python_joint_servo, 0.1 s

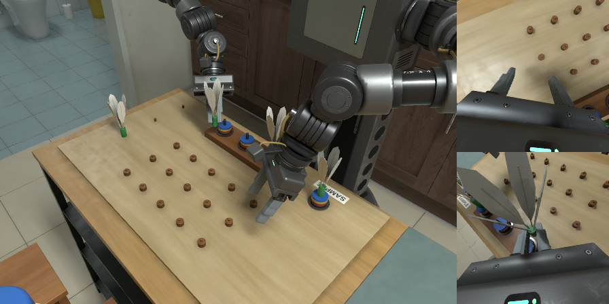R joints 91 38 -106 125 -30 -28 -75, 509 -60 90, 42 62 -67, 83 -56 0, 15. L joints 101 41 -107 101 -58 -5 -61, 617 247 95, 36 -21 -91, -50 -87 0, 70. Torso joints 616. Base. Camera 969 605 648, -47 -61 -64, -80 61 0
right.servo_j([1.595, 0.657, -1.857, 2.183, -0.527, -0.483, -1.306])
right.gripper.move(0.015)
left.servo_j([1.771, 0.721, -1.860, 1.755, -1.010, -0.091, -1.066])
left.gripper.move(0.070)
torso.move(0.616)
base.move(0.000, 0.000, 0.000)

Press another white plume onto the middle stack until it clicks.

right.servo_j([1.616, 0.538, -1.835, 2.163, -0.538, -0.415, -1.315])
right.gripper.move(0.000)
left.servo_j([1.774, 0.721, -1.859, 1.756, -1.012, -0.089, -1.065])
torso.move(0.615)
